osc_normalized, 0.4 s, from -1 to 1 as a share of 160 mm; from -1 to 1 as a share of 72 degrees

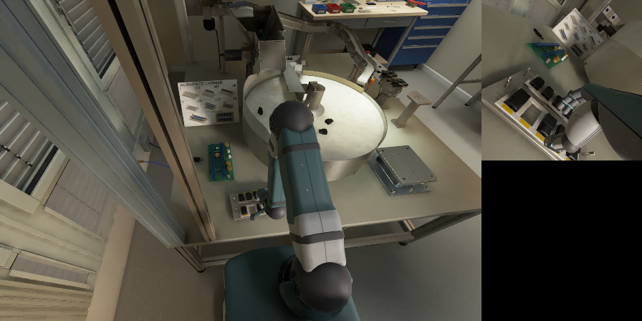R 419 34 56, 3 -3 -100, 99 10 3, 55, tips 15 12 124, 24 82 125, 7 82 125. Base. Camera 16 167 919, 62 -5 -79, -8 -100 0

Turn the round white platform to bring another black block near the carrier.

[0.151, -0.238, 0.487, 0.007, -0.037, -0.086, -0.46, 0.000, 0.006, 0.001, 0.000, -0.007, -0.001, 0.000, -0.007, 0.000, 0.000, 0.000, 0.000]
